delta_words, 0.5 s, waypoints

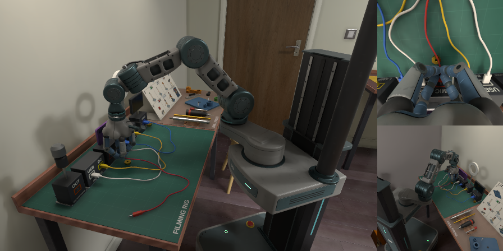R -264 507 745, -6 100 3, -89 -4 -46, 5, tips 0 -10 156, 11 0 156, 0 13 157, -16 0 158. Base. Camera 1361, 0 46 89, 100 0 0

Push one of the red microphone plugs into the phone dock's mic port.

R left 1 down 3 tipaway 1 ccw 1 tipleft 4 open 20t500488501i511500501m500509500r493500499 B500500500
